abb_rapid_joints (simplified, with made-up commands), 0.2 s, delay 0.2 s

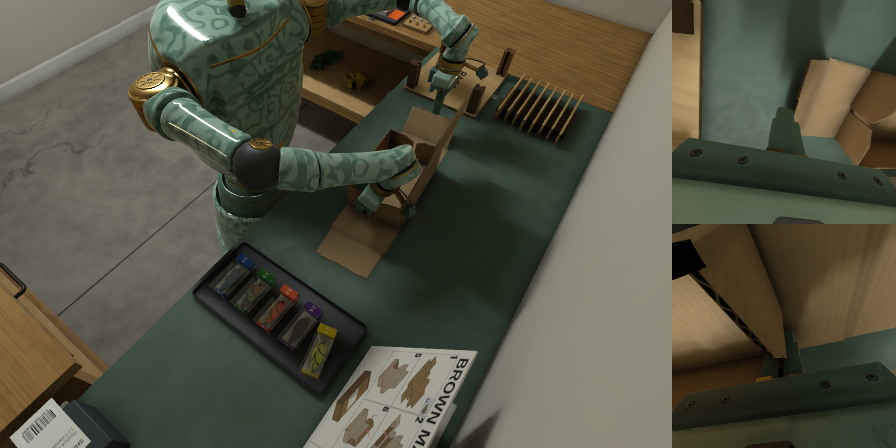R joints 109 8 -111 70 154 -105 82, 496 -41 18, -37 -5 -93, 13 -99 0, 2. L joints 93 69 -77 107 129 -107 80, 482 337 69, 2 -17 -99, 13 -98 17, 0. Torso joints 237. Base. Camera 817 -555 817, -35 45 -82, 79 62 0
T_ROB_R: MoveAbsJ [108.6,7.7,-111.4,70.2,153.6,-105.2,82.3], v10, fine, tool0;
T_ROB_R: g_MoveTo 2.4;
T_ROB_L: MoveAbsJ [92.8,69.0,-76.7,107.0,129.1,-107.2,79.6], v10, fine, tool0;
T_ROB_L: g_MoveTo 0.0;
Set_torso [237.1];
Set_base [0.0,0.0,0.0];

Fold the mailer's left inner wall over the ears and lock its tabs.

T_ROB_R: MoveAbsJ [107.3,6.6,-112.2,67.4,156.4,-107.6,81.8], v60, fine, tool0;
T_ROB_R: g_MoveTo 0.0;
T_ROB_L: MoveAbsJ [96.4,63.3,-75.8,107.9,133.4,-106.6,86.4], v300, fine, tool0;
T_ROB_L: g_MoveTo 0.4;
Set_base [0.0,-0.1,0.0];
